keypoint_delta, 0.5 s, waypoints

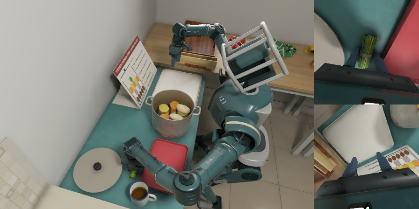R 135 749 1065, -1 100 -1, -53 -1 -85, 57. L -82 972 475, 0 100 -1, 98 0 -21, 45. Base. Camera 985, 2 73 69, 100 -3 0

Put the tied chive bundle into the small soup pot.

R500500500 L499499501495500500506500497 B500500500
